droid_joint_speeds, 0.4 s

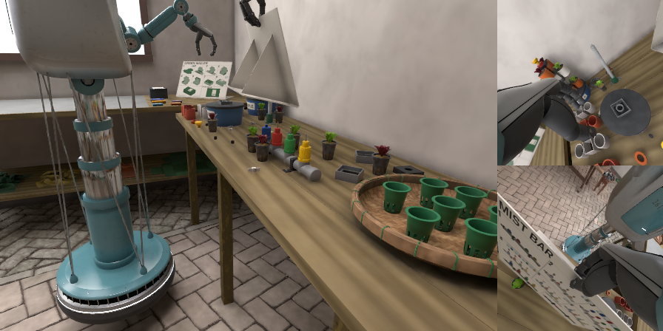R joints 91 29 -76 59 -87 111 47, 539 -265 1195, 36 -9 -93, -90 24 -37, 0, tips 16 39 124, 23 51 125, 7 50 124. L joints 39 20 -21 99 21 -91 20, 553 217 1103, 0 -1 -100, -100 5 0, 50, tips 15 -14 125, 24 -79 126, 6 -79 126. Torso joints 467. Base. Camera -83 -1194 1078, 50 80 -34, 85 -53 1

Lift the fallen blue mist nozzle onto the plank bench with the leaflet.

[0.00, 0.00, 0.00, 0.00, 0.00, 0.00, 0.00, 1.00, -0.001, 0.003, 0.000, 0.001, 0.002, 0.002, 0.000, 0.000, 0.000, 0.00, 0.00, 0.00, 0.00, 0.00, 0.00, 0.00, 0.48, 0.000, 0.000, 0.000, 0.000, 0.000, 0.000, 0.000, 0.000, 0.000, 0.000, 0.239, -0.014, 0.116]
